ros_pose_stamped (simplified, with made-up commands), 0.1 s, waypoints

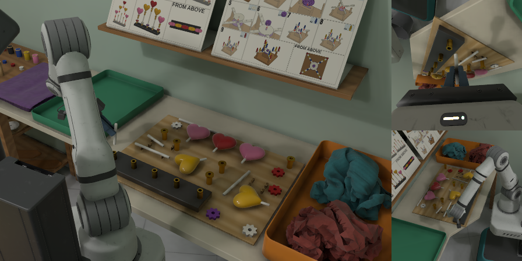R 404 215 909, 22 -61 -76, 89 45 -10, 9. Base. Camera -497 -480 1685, 75 33 -57, 41 -91 2
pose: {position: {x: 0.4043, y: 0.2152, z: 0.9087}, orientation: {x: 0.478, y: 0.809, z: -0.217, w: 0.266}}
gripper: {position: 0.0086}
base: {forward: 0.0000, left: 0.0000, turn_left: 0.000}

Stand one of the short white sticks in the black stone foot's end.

pose: {position: {x: 0.3928, y: 0.2146, z: 0.9102}, orientation: {x: 0.491, y: 0.788, z: -0.223, w: 0.297}}
gripper: {position: 0.0004}
